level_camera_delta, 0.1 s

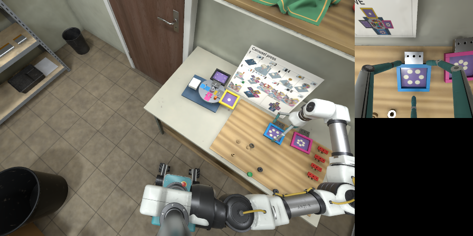R 624 920 286, 0 100 0, 42 0 -91, 113, tips 0 -46 200, 41 23 200, -83 48 199. Base. Camera 959, -1 93 36, 100 1 0

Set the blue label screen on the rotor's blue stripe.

R500503502500501500501t500500500i500500500m500500500 B500500500
